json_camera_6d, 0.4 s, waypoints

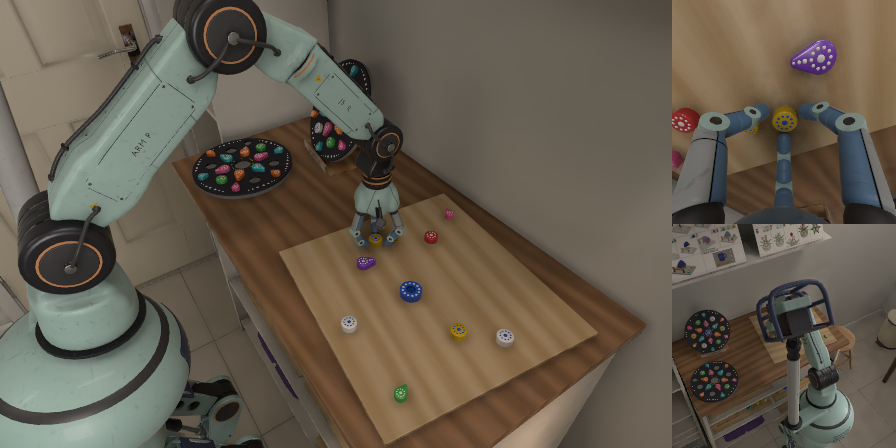R 88 28 1013, 5 75 66, -87 -29 39, 40, tips 0 -28 147, 24 14 146, -24 14 146. Base. Camera 721, -5 -75 -66
{"arm": {"position": [0.088, 0.028, 1.013], "rotation": [-0.486, 0.593, -0.642, -0.872, -0.288, 0.395], "gripper": 0.040, "thumb": [0.000, -0.028, 0.147], "index": [0.024, 0.014, 0.146], "middle": [-0.024, 0.014, 0.146]}, "base": [0.000, 0.000, 0.000]}

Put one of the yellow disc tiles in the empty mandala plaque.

{"arm": {"position": [0.088, 0.029, 1.014], "rotation": [-0.486, 0.593, -0.642, -0.872, -0.288, 0.395], "gripper": 0.025, "thumb": [0.000, -0.019, 0.147], "index": [0.017, 0.010, 0.146], "middle": [-0.017, 0.010, 0.146]}, "base": [0.000, 0.000, 0.000]}
